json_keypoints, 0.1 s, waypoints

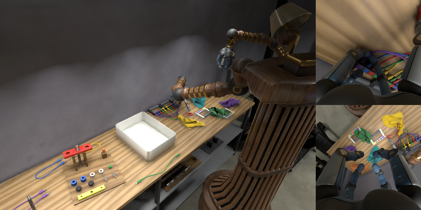R 546 47 486, 0 0 -100, 81 58 0, 44, tips 0 -32 178, 31 0 179, 0 31 178, -32 0 179. L 753 338 19, -2 6 -100, -89 -46 -1, 163, tips 0 148 155, 10 3 179, 0 -34 132, -12 3 180. Base. Camera -898 1094 1170, 80 -26 -54, -28 -96 5
{"right": {"points": [545.5, 46.7, 606.3, 520.0, 28.5, 486.2, 571.7, 65.4, 486.4], "thumb": [0.0, -31.7, 178.5], "index": [31.5, -0.1, 178.6], "middle": [0.2, 31.4, 178.5], "ring": [-31.7, -0.1, 178.7]}, "left": {"points": [755.3, 331.0, 138.7, 671.2, 296.0, 18.3, 833.8, 380.0, 19.4], "thumb": [0.0, 148.4, 154.7], "index": [10.3, 2.8, 178.9], "middle": [0.1, -34.2, 132.3], "ring": [-12.3, 3.1, 179.9]}, "base": [0.0, 0.0, 0.000]}

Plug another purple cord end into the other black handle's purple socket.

{"right": {"points": [546.2, 46.6, 605.9, 520.6, 28.9, 485.7, 572.7, 65.4, 486.1], "thumb": [0.0, -31.8, 178.5], "index": [31.3, -0.1, 178.8], "middle": [0.2, 31.5, 178.5], "ring": [-31.8, 0.0, 178.7]}, "left": {"points": [757.3, 331.6, 137.5, 674.1, 297.0, 16.8, 836.0, 380.4, 18.7], "thumb": [0.0, 148.0, 155.0], "index": [-4.6, -6.1, 169.2], "middle": [0.1, -34.3, 132.3], "ring": [4.5, -6.3, 169.7]}, "base": [0.1, 0.0, 0.000]}
